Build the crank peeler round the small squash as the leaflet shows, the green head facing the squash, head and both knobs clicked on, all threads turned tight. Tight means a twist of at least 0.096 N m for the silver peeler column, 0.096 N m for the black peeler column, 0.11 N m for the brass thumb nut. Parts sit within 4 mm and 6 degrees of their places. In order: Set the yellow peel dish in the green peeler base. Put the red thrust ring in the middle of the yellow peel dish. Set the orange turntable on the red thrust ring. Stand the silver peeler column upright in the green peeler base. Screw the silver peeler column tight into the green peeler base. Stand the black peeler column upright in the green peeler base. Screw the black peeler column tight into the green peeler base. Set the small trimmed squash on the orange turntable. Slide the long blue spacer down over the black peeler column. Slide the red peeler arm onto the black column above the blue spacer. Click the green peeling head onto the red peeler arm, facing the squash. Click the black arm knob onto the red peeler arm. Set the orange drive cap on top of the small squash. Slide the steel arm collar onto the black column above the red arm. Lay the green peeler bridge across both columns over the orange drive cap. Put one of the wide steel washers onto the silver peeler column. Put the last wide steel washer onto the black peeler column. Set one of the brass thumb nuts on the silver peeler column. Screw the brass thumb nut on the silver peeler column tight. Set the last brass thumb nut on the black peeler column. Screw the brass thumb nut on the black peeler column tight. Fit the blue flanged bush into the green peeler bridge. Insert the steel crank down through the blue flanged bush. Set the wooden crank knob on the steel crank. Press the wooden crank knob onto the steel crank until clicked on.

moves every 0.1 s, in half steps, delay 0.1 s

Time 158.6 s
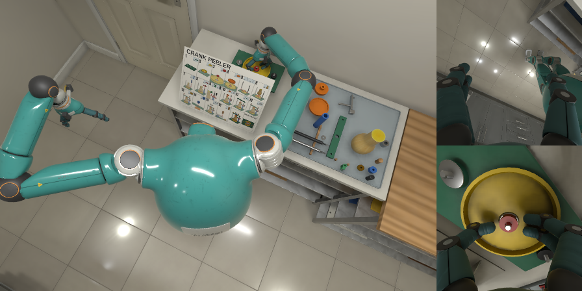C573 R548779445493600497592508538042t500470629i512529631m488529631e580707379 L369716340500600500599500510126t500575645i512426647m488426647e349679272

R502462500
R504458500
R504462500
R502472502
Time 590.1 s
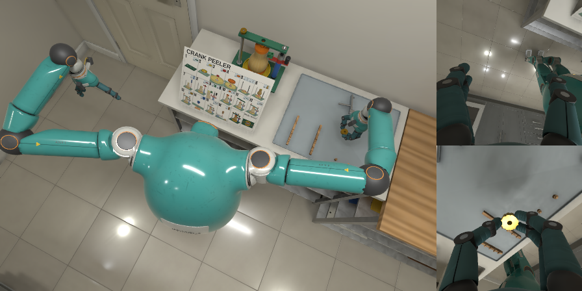C573 R638753348500600500535500406020t500480645i512517646m488517646e611679280 L377716368500600499599500485126t500575645i512426647m488426647e341678307

R448464568500464502500
R448464568500464502500
R448462566500462500500
R448464566500462500500
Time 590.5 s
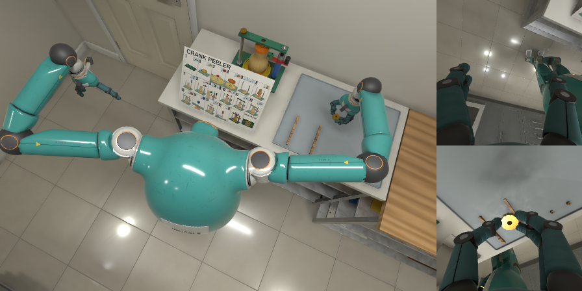C573 R627744363499600499559500420020t500480645i512517646m488517646e612680289 L377716368500600500599500485126t500575645i512426647m488426647e341678307

R448464566502464500500
R448464566500464500500
R448462566500464500500
R448464566500464500500e490490564
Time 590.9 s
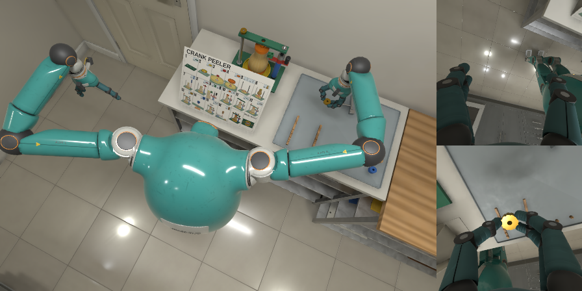C573 R615736378500600499580500439020t500480645i512517646m488517646e612680302 L377716368500600500599500485126t500575645i512426647m488426647e341678307

R448462566502464500500e484486566
R448462566502464500500
R450466564500464500500
R450464566500462500500
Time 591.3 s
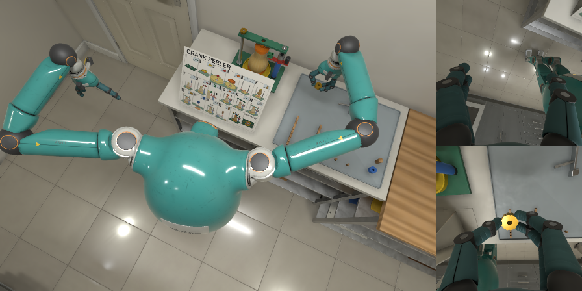C573 R604728392500600499593500463020t500480645i512517646m488517646e609677316 L377716368500600499599500485126t500575645i512426647m488426647e341678307

R450466564500464500500
R450470562500464500500
R452472560500464500500
R454474558502464500500
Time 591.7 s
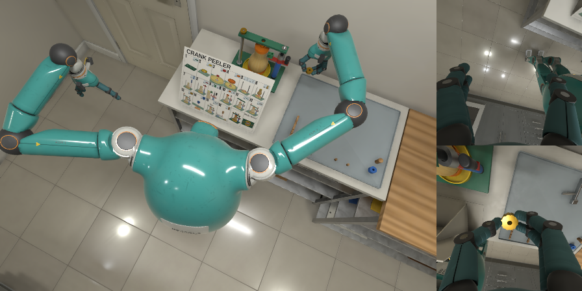C573 R593721406500600499600500490020t500480645i512517646m488517646e602676332 L377716368500600500599500485126t500575645i512426647m488426647e341678307

R452476562502464500500
R450478564500466500500
R448482566500468500500
R450484564500472500500
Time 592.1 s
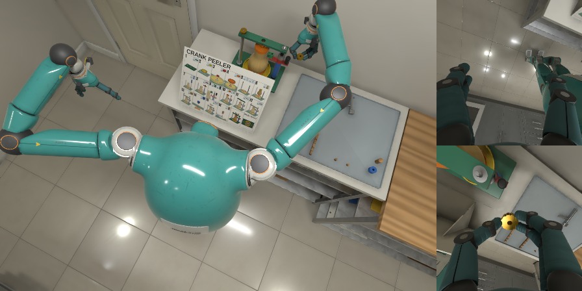C573 R582716420500600499599501517020t500480645i512517646m488517646e591675346 L377716368500600500599500485126t500575645i512426647m488426647e341678307

R458490554502478498500
R468494540502482498500
R480498526500486500500
R490500516500492500500
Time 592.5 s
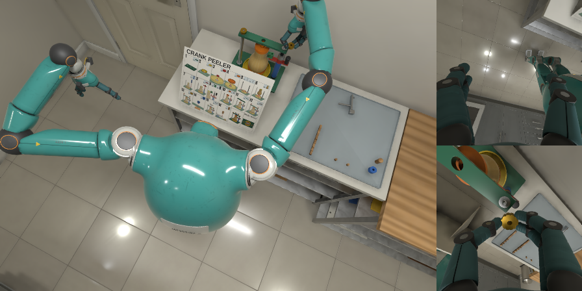C573 R574714430500600499594500533020t500480645i512517646m488517646e578675358 L377716368500600500599500485126t500575645i512426647m488426647e341678307

R496500508
R498500504
hold
hold
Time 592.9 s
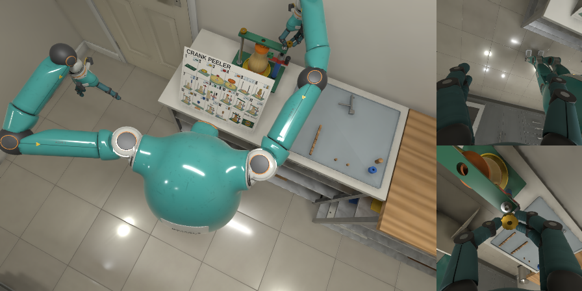C573 R573714432500600499594500535020t500480645i512517646m488517646e574675360 L377716368500600500599500485126t500575645i512426647m488426647e341678307

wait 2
R500500498500498500500
hold
R500500500
hold
R498500502
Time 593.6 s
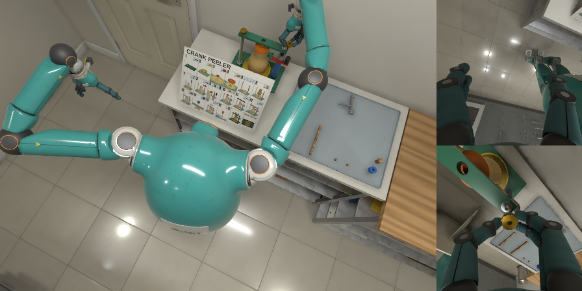C573 R573714432500600499593500536020t500480645i512517646m488517646e575675360 L377716368500600500599500485126t500575645i512426647m488426647e341678307

R492502510
R486506516
R488508514
R494510508
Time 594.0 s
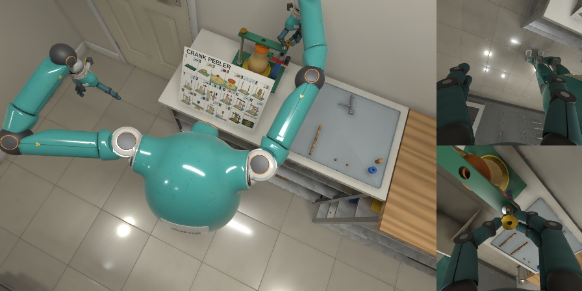C573 R571715434500600499593500536020t500480645i512517646m488517646e572676362 L377716368500600500599500485126t500575645i512426647m488426647e341678307

R498508502
hold
hold
hold
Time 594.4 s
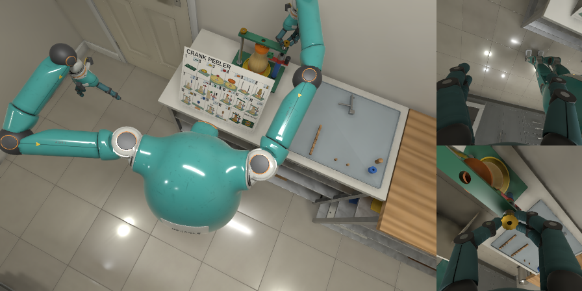C573 R571717435500600499593500536020t500480645i512517646m488517646e571676363 L377716368500600500599500485126t500575645i512426647m488426647e341678307

hold
R500502500
R500504500
R500506500
R500506500
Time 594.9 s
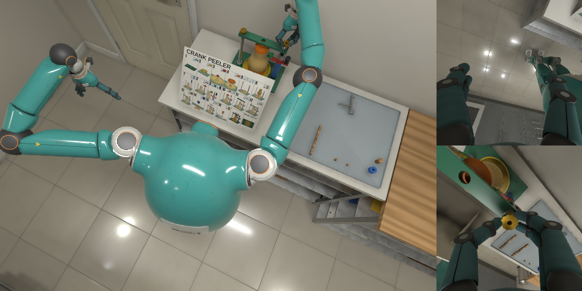C573 R571717435500600499593500536020t500480645i512517646m488517646e571677363 L377716368500600500599500485126t500575645i512426647m488426647e341678307

R500506500
R500506500
R500506500
R500506500
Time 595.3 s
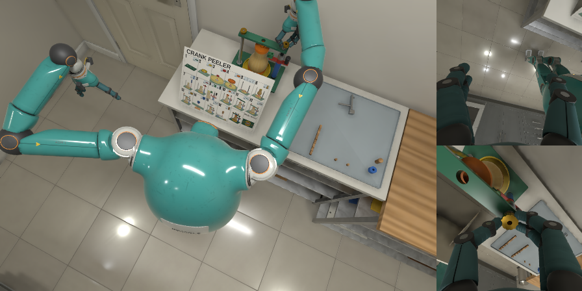C573 R570719435500600499593500536020t500480645i512517646m488517646e572677363 L377716368500600500599500485126t500575645i512426647m488426647e341678307

R500506500
R500504500
R500502500
R500504500
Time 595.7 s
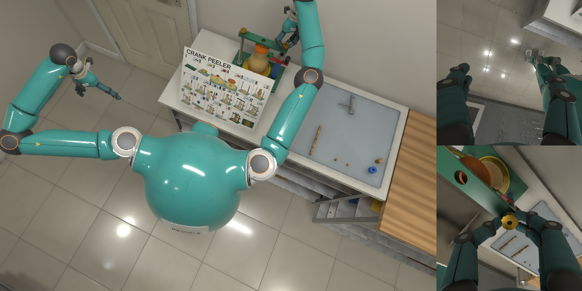C573 R570720435500600499593500536020t500480645i512517646m488517646e572678362 L377716368500600500599500485126t500575645i512426647m488426647e341678307

hold
hold
R500502500500546500500t500517494m500486496
R500502500500592500500t500516494i500487495m500487496
R500502500500608500500t500515494i500488495
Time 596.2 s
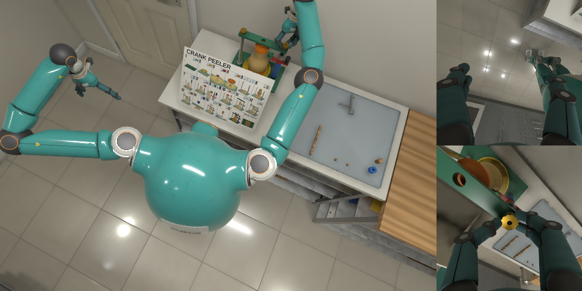C573 R570720435501600499597500523020t500480645i512517646m488517646e573678362 L377716368500600500599500485126t500575645i512426647m488426647e341678307

R500502500500610500500m500488496
R500502500500612500500t500515495i500488496e500490498
R500502500500610500500
R500502500500610500500t500514495i500489496
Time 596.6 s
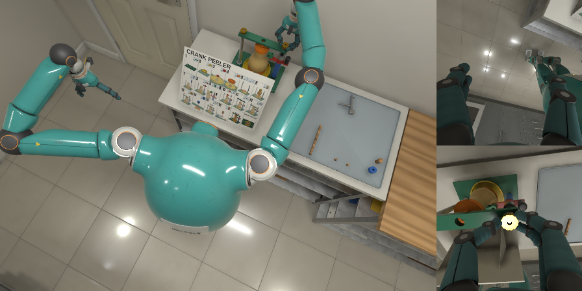C573 R571720435500600500584500445020t500480645i512517646m488517646e573677362 L377716368500600499599500485126t500575645i512426647m488426647e341678307

R502502500500610500500
R500502500500610500500
R500502500500610500500
R500502500500610500500
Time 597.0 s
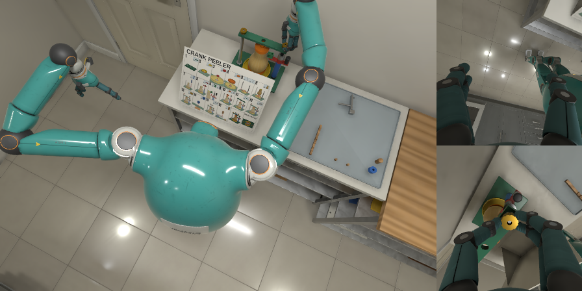C573 R571720435500600500517500401020t500480645i512517646m488517646e573676361 L377716368500600499599500485126t500575645i512426647m488426647e341678307

R500502500500608500500
R500502500500610500500
R500502500500610500500
R500502500500610500500
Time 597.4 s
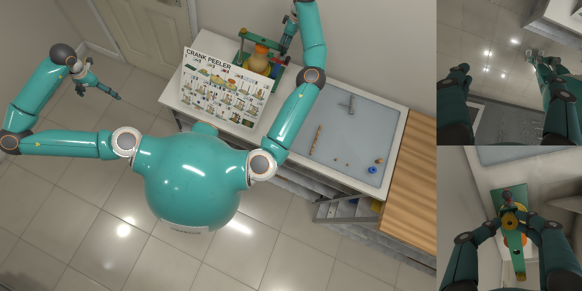C573 R571720435500600500439501421020t500480645i512517646m488517647e573675361 L377716368500600500599500485126t500575645i512426647m488426647e341678307

R500502500500608500500
R500502500500610500500
R500502500498610500500
R500502500498610500500
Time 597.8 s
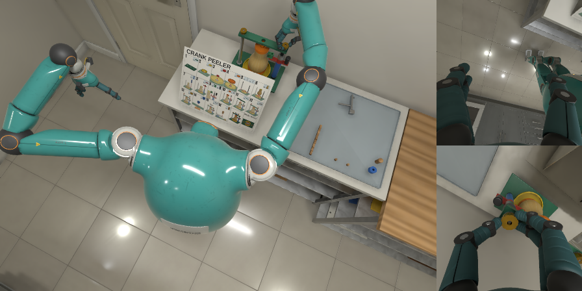C573 R571720435501600500400501490020t500480645i512517646m488517647e573674361 L377716368500600500599500485126t500575645i512426647m488426647e341678307

R498502500500610500500e496488498
R498502500500608500500
R500502500500602500500
R500502500500566500500
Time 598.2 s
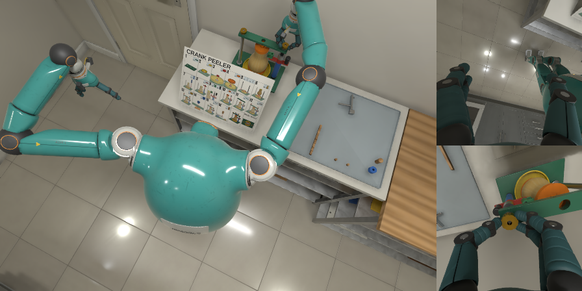C573 R571720434501600500425501566020t500480645i512517646m488517647e572672361 L377716368500600500599500485126t500575645i512426647m488426647e341678307

hold
hold
hold
R500502500500500500500t500507497i500495498m500494498
Rt500501500i500499500m500499500
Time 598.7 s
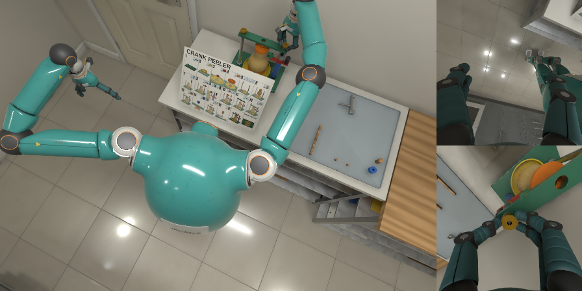C573 R571720434501600500447501585020t500480645i512517646m488517647e572672360 L377716368500600500599500485126t500575645i512426647m488426647e341678307

R500500500t500499500i500501500m500501500
R500500502500492502500t500497500i500503500m500503500
R500500502500452502500t500496500i500504500m500504500
R500500500500412500500t500494500i500507500m500508500
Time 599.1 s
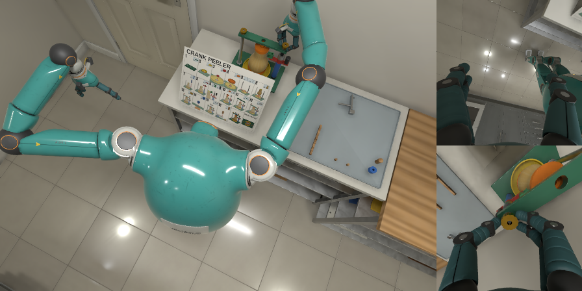C573 R571720435500600500446500584025t500478645i512519646m488519647e572672361 L377716368500600500599500485126t500575645i512426647m488426647e341678307

R500498500502392498500t500495500m500506500
R500500500502390500500t500498500
R500500500500390500500
R502500500500390500500i500501500
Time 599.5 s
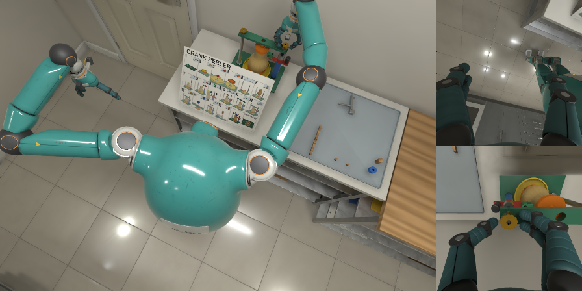C573 R570720435500600500403500526037t500472645i512525646m488526647e573673361 L377716368500600500599500485126t500575645i512426647m488426647e341678307

R500500500502388500500
R500502500502390500500
R500500500500388500500
R500500500500390500500
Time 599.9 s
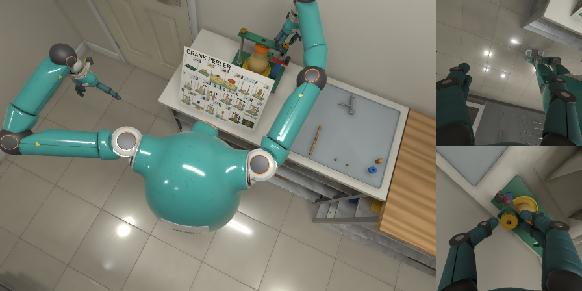C573 R571720435500600501416500446037t500472645i512526646m488526647e574675361 L377716368500600500599500485126t500575645i512426647m488426647e341678307

R500500500502388500500
R500500500502388500500
R500500500502388498500
R500502502502390500500
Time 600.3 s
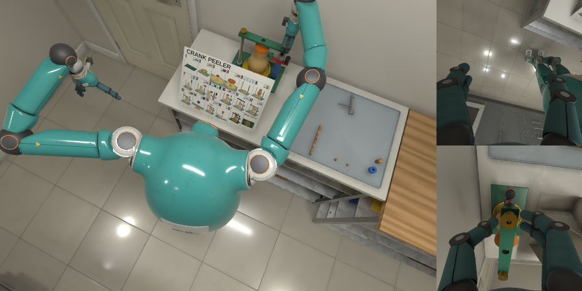C573 R571720435499600500483500401037t500472645i512526646m488526647e574676361 L377716368500600500599500485126t500575645i512426647m488426647e341678307

R500502500500390500500
R500500500500388500500
R500500500502388500500
R500500500502390500500e498496500
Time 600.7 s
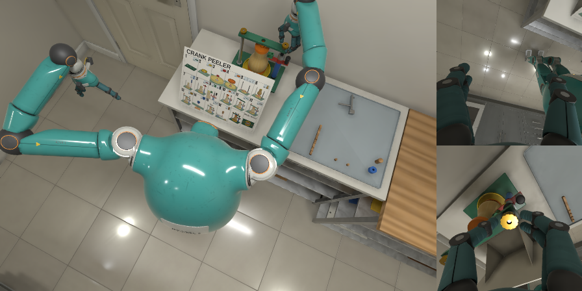C573 R571720435499600500561500421037t500472645i512526646m488526647e573677362 L377716368500600500599500485126t500575645i512426647m488426647e341678307

R500500500502390498500
R500498500502388500500
R500502500500388500500
R500500502500388500500
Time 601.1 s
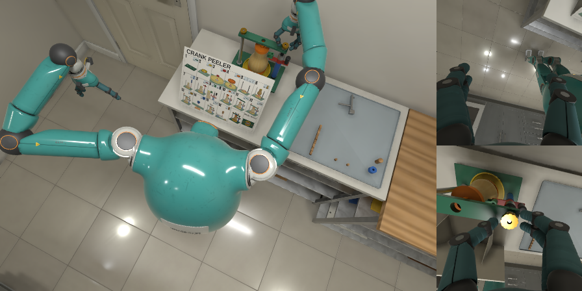C573 R571720435499600500600500492037t500472645i512526646m488526647e573677362 L377716368500600500599500485126t500575645i512426647m488426647e341678307

R500500500500390500500
R500502500502390500500
R500500500502390500500
R500500500500398500500
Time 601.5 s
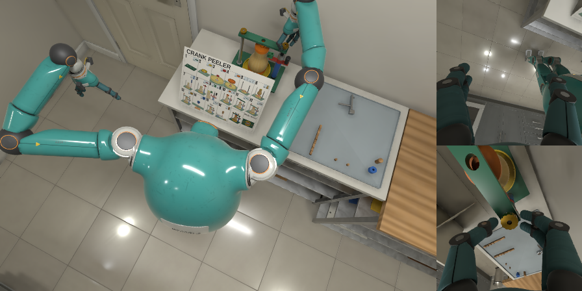C573 R571720435500600500573500569037t500472645i512526646m488526647e573678362 L377716368500600500599500485126t500575645i512426647m488426647e341678307

R500500500500436500500
R500500500500476500500
hold
hold
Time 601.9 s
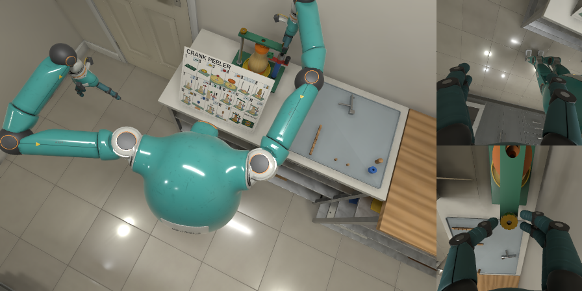C573 R571720435500600499531501595037t500472645i512526646m488526647e573678362 L377716368500600500599500485126t500575645i512426647m488426647e341678307

Rt500504500i500496500m500495500
Rt500505500
Ri500496500m500495500
Rt500505500i500496500m500495500
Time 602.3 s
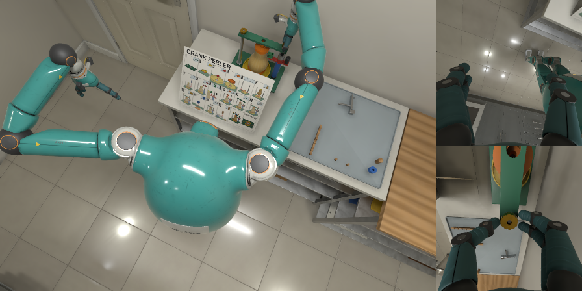C573 R571720435500600499531501595030t500476645i512523646m488523647e573678362 L377716368500600500599500485126t500575645i512426647m488426647e341678307

Rt500505500i500496500m500495500
Rt500499500i500496500m500495500
Ri500496501m500499500
Ri500496500
Rt500502500i500500499m500498499
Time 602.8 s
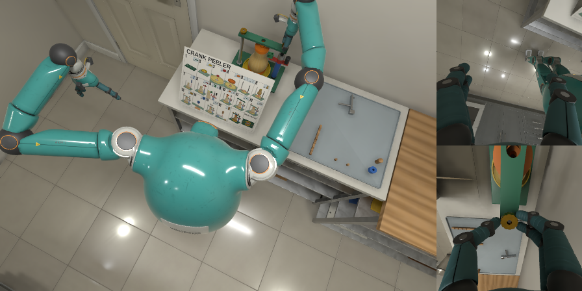C573 R571720435500600499531501595026t500476646i512519647m488519647e573678362 L377716368500600500599500485126t500575645i512426647m488426647e341678307

Rt500508498i500496498m500493498
Rt500512496i500493497m500490497
hold
R500500500500508500500i500492498
R500500500500546500500
R500500500500588500500i500493498
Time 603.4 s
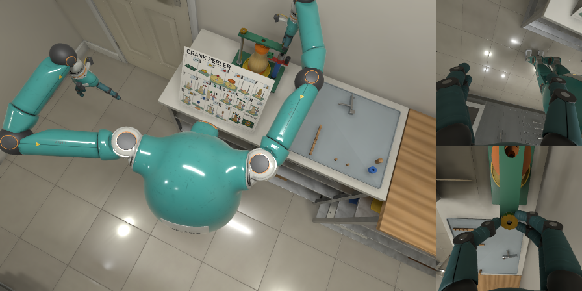C573 R571720435500600499537501593022t500479645i512517646m488518647e573678362 L377716368500600500599500485126t500575645i512426647m488426647e341678307

R500500500500608500500t500510497
R500500500498610500500t500511496i500492497m500490496
R500500500498610500500t500513496i500491497m500489496
R500500500498612500500t500514495i500490497m500488496
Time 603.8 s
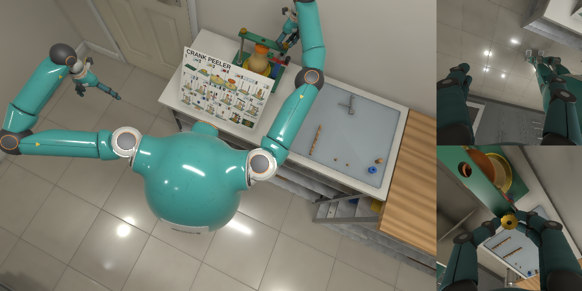C573 R571720435500600499592500539022t500479645i512517646m488517646e573678362 L377716368500600500599500485126t500575645i512426647m488426647e341678307

R500500500500612500500t500515495
R500500500500610500500m500488496
R500500500500610500500e502490496
R500500500498612500500
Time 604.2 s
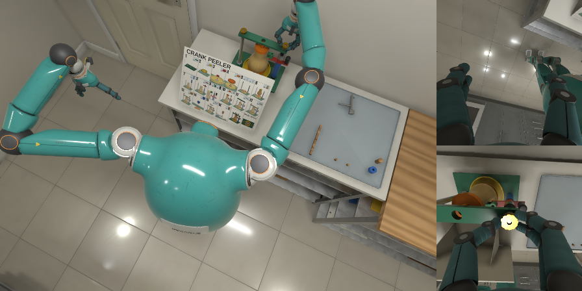C573 R571720435500600500591500458021t500479645i512517646m488517647e573678362 L377716368500600500599500485126t500575645i512426647m488426647e341678307

R500500498498610500500
R500500500500612500500
R500500500500610500500
R500500500500610500500
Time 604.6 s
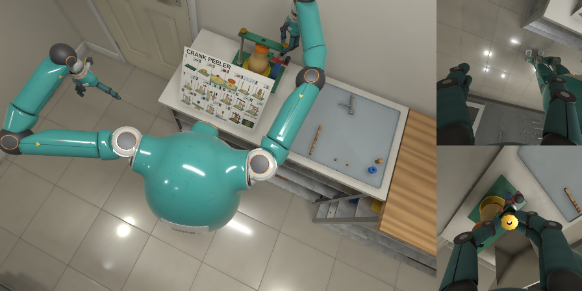C573 R571720435500600500530500405021t500479645i512517646m488517647e573676361 L377716368500600500599500485126t500575645i512426647m488426647e341678307

R498500500500612500500
R498500500500612500500
R500500500498610502500
R500500500498612502500
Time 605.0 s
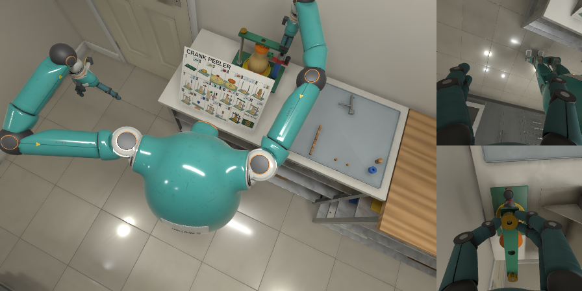C573 R571721435500600500450500413021t500479645i512517646m488517647e574675361 L377716368500600500599500485126t500575645i512426647m488426647e341678307

R498500500500612500500
R498500500500612500500
R500500500498612500500
R500500500498610500500e492490500
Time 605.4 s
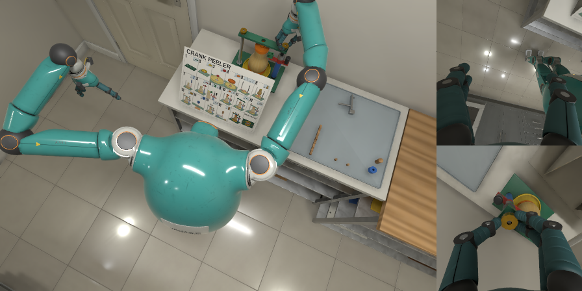C573 R571721435500600500402500479021t500479645i512517646m488517647e573675361 L377716368500600500599500485126t500575645i512426647m488426647e341678307

R500500500500610500500
R500500500500612500500
R500500500498612500500
R500500502498604500500
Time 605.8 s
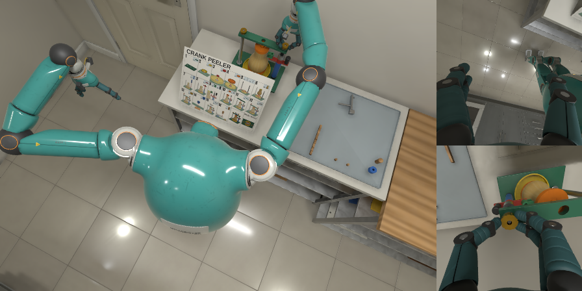C573 R571721435500600500419500558021t500479645i512517646m488517647e572673361 L377716368500600500599500485126t500575645i512426647m488426647e341678307

R500500500500564500500
R500500500500524500500
hold
hold
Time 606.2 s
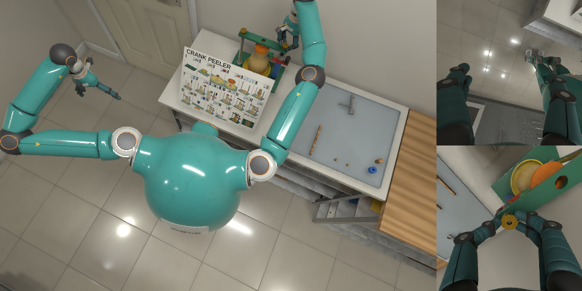C573 R571721435500600500447501585021t500479645i512517646m488517647e572673361 L377716368500600500599500485126t500575645i512426647m488426647e341678307

Rt500511496i500493497m500490496
Rt500504499i500497499m500497499
Rt500499500i500501500m500501500
R500498500502494500500t500498500i500502500m500502500
R500498500502454500500t500497500i500503500m500503500
R500498500500412500500t500496500i500504500m500504500
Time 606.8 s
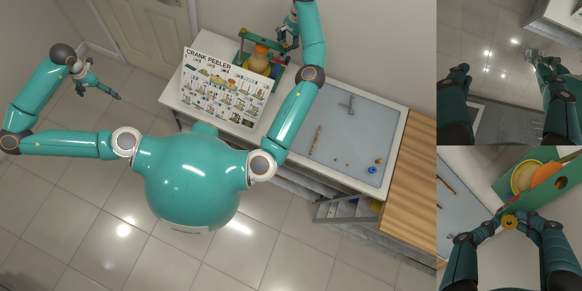C573 R571720435500600500445500584025t500477645i512518646m488519647e572672361 L377716368500600500599500485126t500575645i512426647m488426647e341678307

R500500500500394500500t500495500i500507500m500507500
R500502500500390500500t500497500
R500500500500390500500t500499500
R500500500502390500500
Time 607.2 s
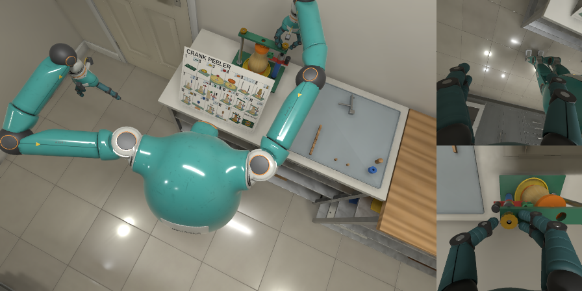C573 R571720435500600500403500526035t500472646i512524646m488525647e572674361 L377716368500600500599500485126t500575645i512426647m488426647e341678307

R500500500502388500500
R500500500502388500500
R500500500500390500500
R500500500500390500500
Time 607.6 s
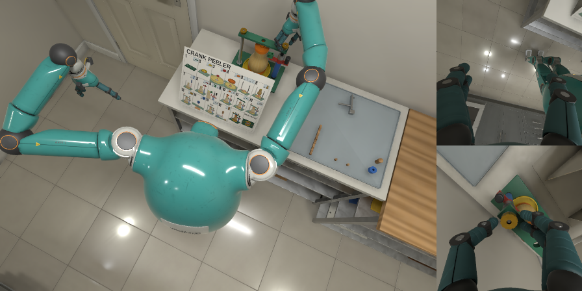C573 R571720435500600501416500446037t500472646i512526647m488527647e573675361 L377716368500600500599500485126t500575645i512426647m488426647e341678307

R500500500502390500500
R500500500502388500500
R500500500502390500500
R500500500502390498500
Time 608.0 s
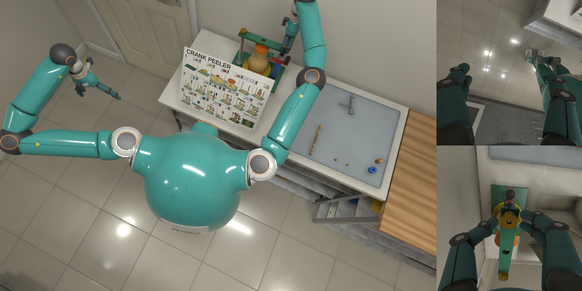C573 R571720435499600500483500402037t500472646i512526647m488527647e573676361 L377716368500600500599500485126t500575645i512426647m488426647e341678307

R500500500500390498500
R500500500500390500500
R500500500500390500500e498496500
R500500500502390500500
